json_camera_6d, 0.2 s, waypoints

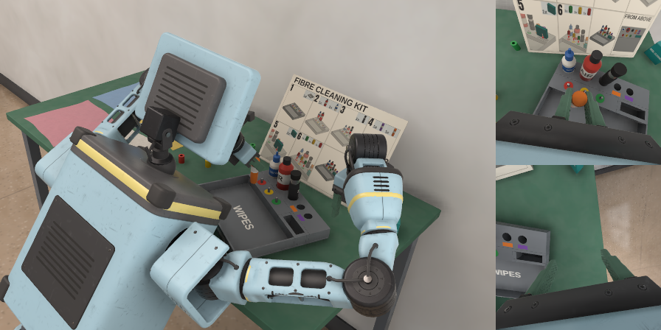R 253 137 1212, -5 83 56, 73 42 -55, 82. L 24 -2 1413, 49 45 74, 55 50 -67, 23. Base. Camera 920, 6 -83 -56
{"right": {"position": [0.253, 0.137, 1.212], "rotation": [0.686, -0.377, 0.622, 0.726, 0.418, -0.547], "gripper": 0.082}, "left": {"position": [0.024, -0.002, 1.413], "rotation": [0.675, -0.738, 0.005, 0.552, 0.499, -0.668], "gripper": 0.023}, "base": [0.000, 0.000, 0.000]}

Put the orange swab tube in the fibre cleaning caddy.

{"right": {"position": [0.263, 0.139, 1.212], "rotation": [0.693, -0.373, 0.617, 0.719, 0.422, -0.552], "gripper": 0.086}, "left": {"position": [0.079, 0.039, 1.363], "rotation": [0.677, -0.736, 0.000, 0.543, 0.499, -0.675], "gripper": 0.000}, "base": [0.000, 0.000, 0.000]}
